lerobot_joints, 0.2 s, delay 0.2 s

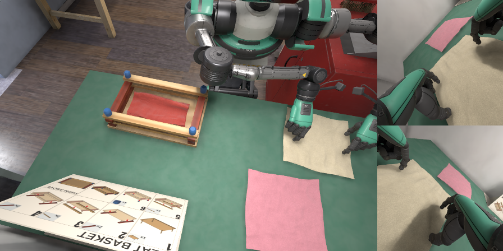R joints 110 -10 -95 90 58 -93 102, 447 199 827, 0 -1 -100, 100 -2 0, 47, tips 15 4 124, 15 89 125, 6 44 74, -10 40 66, -21 39 59. L joints 115 100 -99 117 91 -53 -4, 484 392 826, -1 0 -100, -93 36 1, 47, tips 15 -5 124, 15 -89 125, 7 -44 75, -10 -40 66, -22 -39 59. Torso joints 131. Base. Camera 845 -183 1511, -48 -4 -88, -10 100 1
{"right_j1.pos": 110.1, "right_j2.pos": -10.4, "right_j3.pos": -94.5, "right_j4.pos": 90.2, "right_j5.pos": 57.6, "right_j6.pos": -92.9, "right_j7.pos": 101.9, "right_grip.pos": 49, "right_thumb_x.pos": 15.1, "right_thumb_y.pos": 4.3, "right_thumb_z.pos": 124.1, "right_index_x.pos": 15.1, "right_index_y.pos": 88.8, "right_index_z.pos": 125.5, "right_middle_x.pos": 6.4, "right_middle_y.pos": 43.7, "right_middle_z.pos": 74.2, "right_ring_x.pos": -9.8, "right_ring_y.pos": 40.1, "right_ring_z.pos": 66.1, "right_little_x.pos": -21.3, "right_little_y.pos": 38.8, "right_little_z.pos": 59.2, "left_j1.pos": 114.6, "left_j2.pos": 99.6, "left_j3.pos": -99.4, "left_j4.pos": 117.1, "left_j5.pos": 90.7, "left_j6.pos": -52.9, "left_j7.pos": -4.2, "left_grip.pos": 49, "left_thumb_x.pos": 15.1, "left_thumb_y.pos": -4.5, "left_thumb_z.pos": 124.2, "left_index_x.pos": 15.0, "left_index_y.pos": -89.3, "left_index_z.pos": 125.4, "left_middle_x.pos": 6.6, "left_middle_y.pos": -44.0, "left_middle_z.pos": 74.6, "left_ring_x.pos": -9.6, "left_ring_y.pos": -39.9, "left_ring_z.pos": 65.7, "left_little_x.pos": -21.6, "left_little_y.pos": -39.4, "left_little_z.pos": 59.0, "t1.pos": 130.9, "forward.pos": 0.0, "left.pos": 0.0, "turn_left.pos": 0.0}

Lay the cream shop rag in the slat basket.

{"right_j1.pos": 108.5, "right_j2.pos": -10.4, "right_j3.pos": -94.2, "right_j4.pos": 90.0, "right_j5.pos": 56.0, "right_j6.pos": -93.4, "right_j7.pos": 101.5, "right_grip.pos": 49, "right_thumb_x.pos": 15.1, "right_thumb_y.pos": 4.1, "right_thumb_z.pos": 124.1, "right_index_x.pos": 15.2, "right_index_y.pos": 88.2, "right_index_z.pos": 125.5, "right_middle_x.pos": 6.4, "right_middle_y.pos": 44.1, "right_middle_z.pos": 74.2, "right_ring_x.pos": -9.9, "right_ring_y.pos": 40.5, "right_ring_z.pos": 65.9, "right_little_x.pos": -21.0, "right_little_y.pos": 38.8, "right_little_z.pos": 59.2, "left_j1.pos": 114.3, "left_j2.pos": 99.5, "left_j3.pos": -99.8, "left_j4.pos": 117.0, "left_j5.pos": 90.4, "left_j6.pos": -52.3, "left_j7.pos": -4.2, "left_grip.pos": 49, "left_thumb_x.pos": 15.0, "left_thumb_y.pos": -4.2, "left_thumb_z.pos": 124.2, "left_index_x.pos": 15.1, "left_index_y.pos": -89.5, "left_index_z.pos": 125.4, "left_middle_x.pos": 6.5, "left_middle_y.pos": -43.9, "left_middle_z.pos": 74.6, "left_ring_x.pos": -9.7, "left_ring_y.pos": -40.1, "left_ring_z.pos": 65.7, "left_little_x.pos": -21.3, "left_little_y.pos": -39.6, "left_little_z.pos": 58.3, "t1.pos": 131.3, "forward.pos": 0.1, "left.pos": 0.1, "turn_left.pos": 0.0}
